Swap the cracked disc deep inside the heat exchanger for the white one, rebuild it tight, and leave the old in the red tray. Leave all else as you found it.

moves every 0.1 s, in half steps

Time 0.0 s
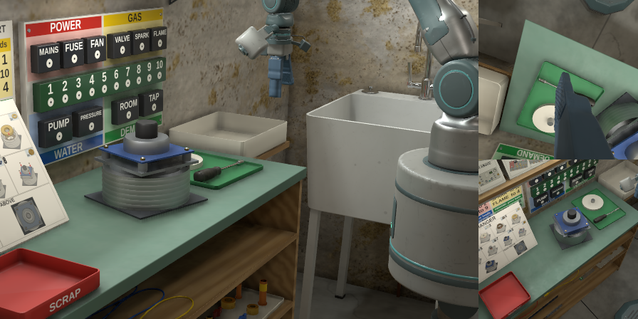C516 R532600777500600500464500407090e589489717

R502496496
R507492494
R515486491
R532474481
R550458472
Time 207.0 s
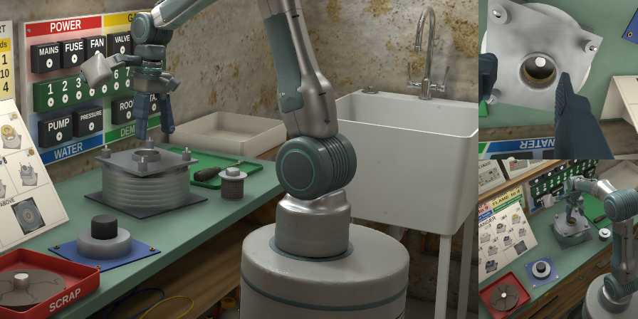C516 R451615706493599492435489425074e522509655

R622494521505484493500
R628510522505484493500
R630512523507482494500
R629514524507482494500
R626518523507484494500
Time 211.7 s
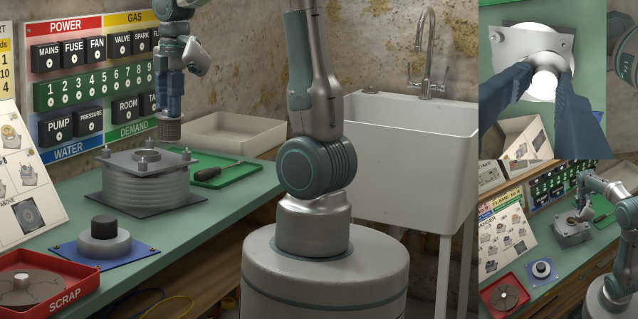C516 R466601709501600500562499422035e532505646

R415514510501464503500
R447534507499478502500
R477542503501490503500
R493538501
R501528498
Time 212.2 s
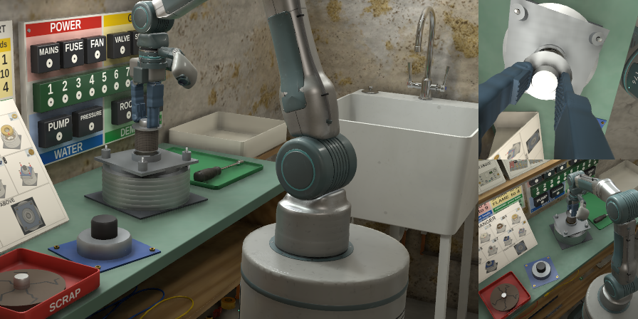C516 R456609711500600500573500432035e523508653

R501518498500500500500
R501508498
hold
hold
hold
R502506496
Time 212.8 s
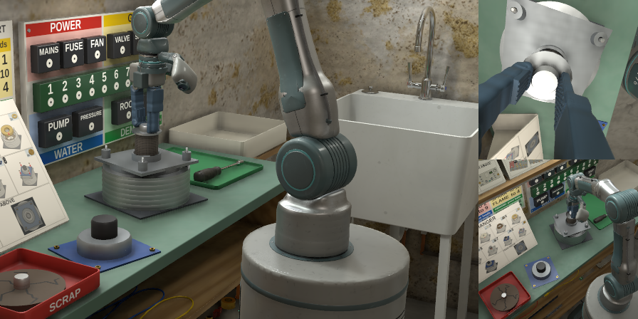C516 R456611711500600500573500432035e522509654

R502518496
R501534498
R501542498
R501544498
R502534496
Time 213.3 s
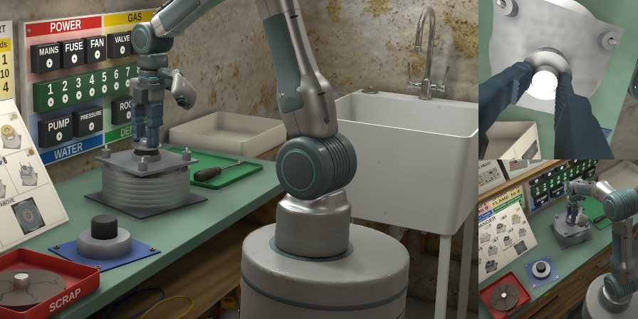C516 R456621711500600500573500432035e519510656

R501522498
R503514499
hold
R501500498500500500520
hold
hold
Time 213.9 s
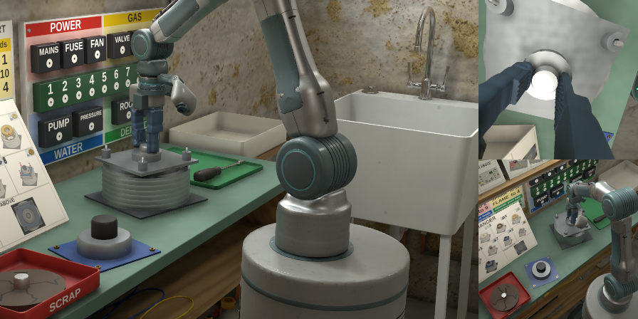C516 R456624711500600500573500432035e517511657

hold
hold
hold
hold
hold
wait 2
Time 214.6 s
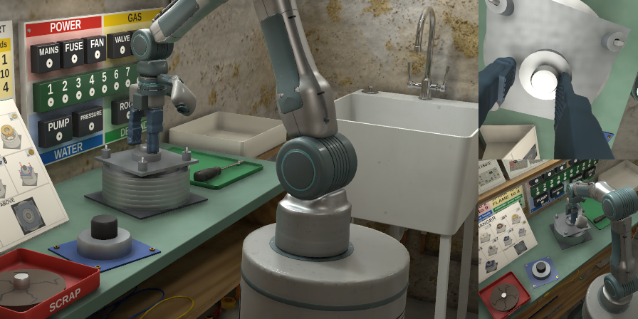C516 R456624711500600500573500432055e517511657

R505490493
R507478490500502500515
R504460480502506501500
R500450465502514501500
R490460430500534500500
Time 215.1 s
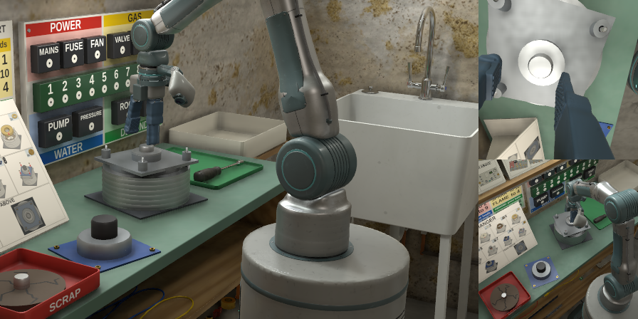C516 R456617706500600501568501427070e521509653

R480480397498552499500
R473494379498560499500
R472498376499562502500
R474502377499562502500
R475508375497562501500
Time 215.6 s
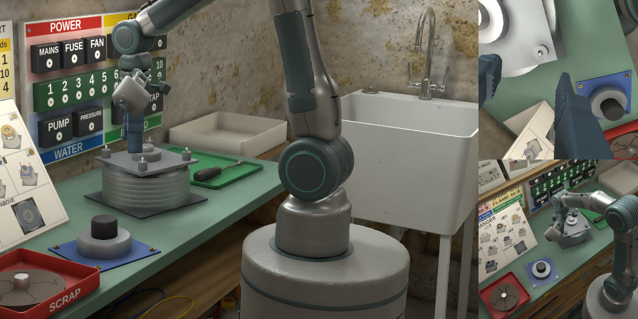C516 R449616676500600501522501402070e525506642

R474518377497562501500
R475526379497562501500
R475532379497562501500
R477534380497560503500
R475534379498560504500
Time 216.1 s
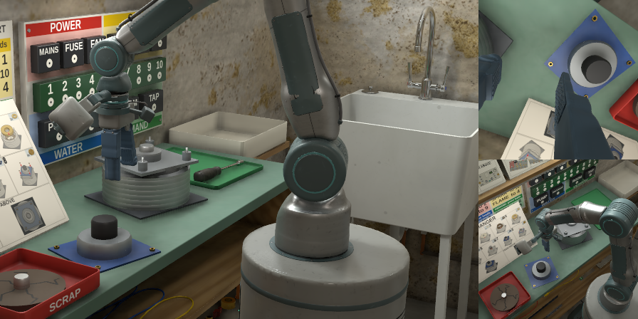C516 R443623646500600501468501405070e522506636

R478532383499560502500
R477530394497554501500
R481526409497546503500
R487520435497532503500
R492510459497520501500
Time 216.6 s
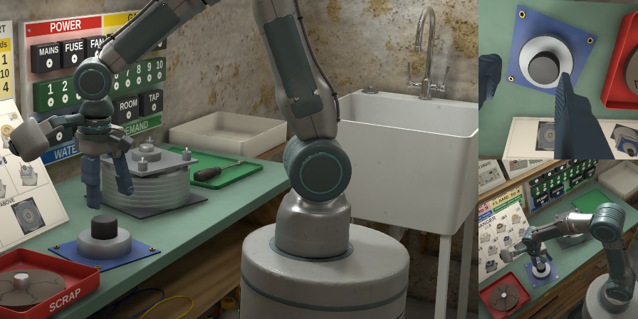C516 R438630625500600501435501424070e514508629

R497504483497510501500
hold
R502498501
hold
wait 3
R503498503
